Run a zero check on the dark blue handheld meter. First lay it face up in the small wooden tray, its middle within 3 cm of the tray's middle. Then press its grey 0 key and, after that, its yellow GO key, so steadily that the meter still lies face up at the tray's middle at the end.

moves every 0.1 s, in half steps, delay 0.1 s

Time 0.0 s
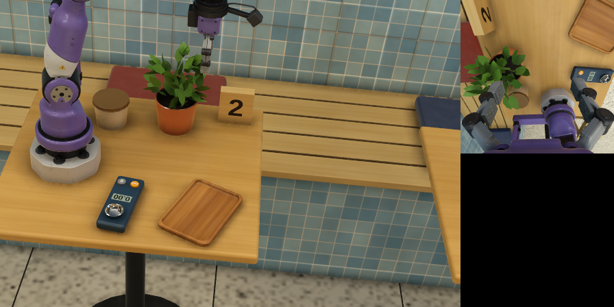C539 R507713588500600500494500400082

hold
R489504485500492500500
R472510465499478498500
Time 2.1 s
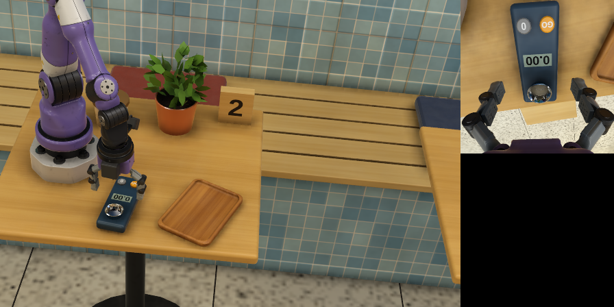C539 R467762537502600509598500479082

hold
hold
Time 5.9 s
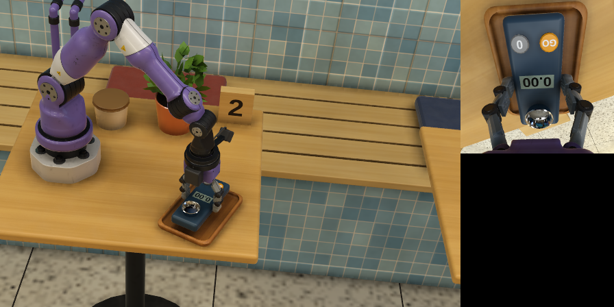C539 R509766539504600508589500454059

R500512500
R500510500
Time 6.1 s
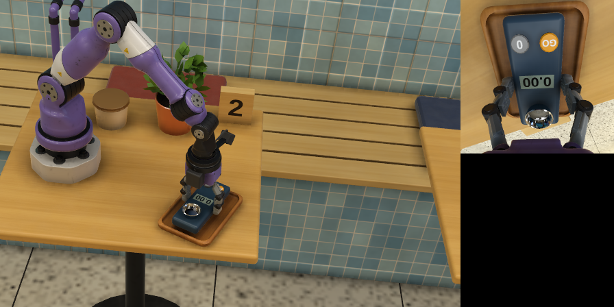C539 R509768539503600507589501454059

R500508500
hold
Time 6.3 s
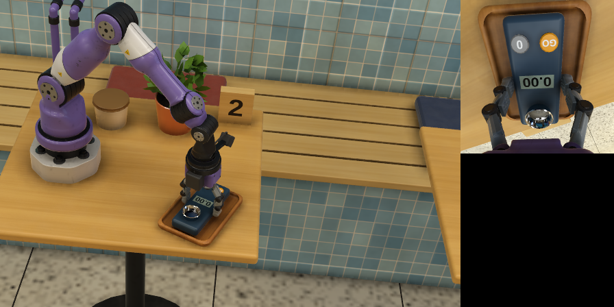C539 R509769539503600507589501454059

hold
hold
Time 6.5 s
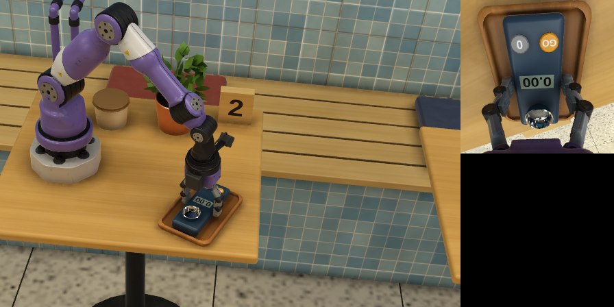C539 R509769539504600508589500454059

R500502500500500500513
hold
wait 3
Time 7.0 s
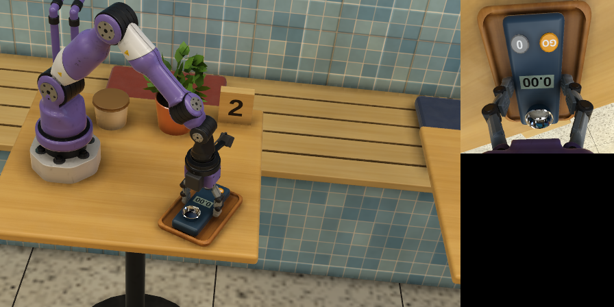C539 R509769539504600508589500454059

hold
hold
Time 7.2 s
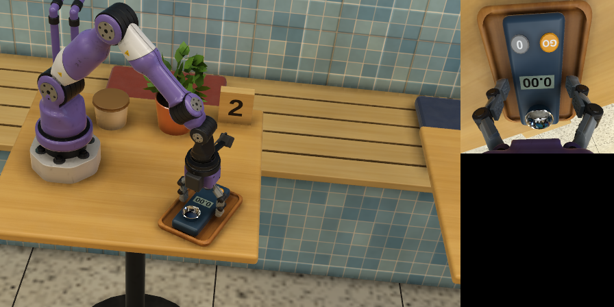C539 R509769539504600508589500454073

hold
R500494500
R500482500
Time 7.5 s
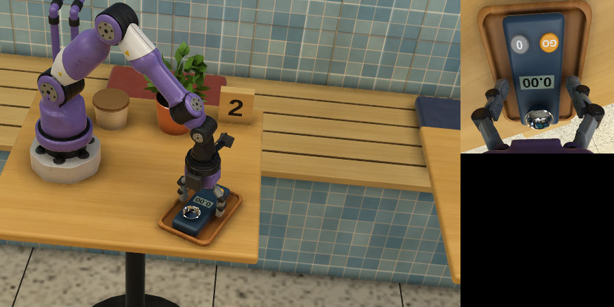C539 R509769539504600508589500454072

R501470502498500501500
R502464508495500503500
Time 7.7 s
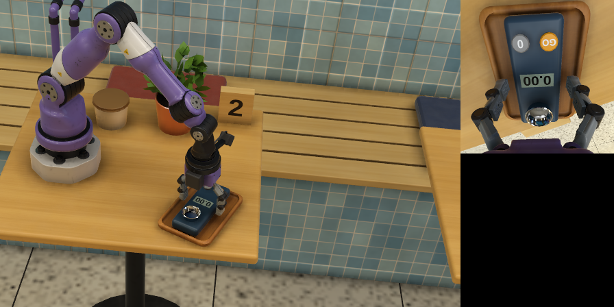C539 R509767539504600508589500454072

R503464521495500503460
R507474534495500503460
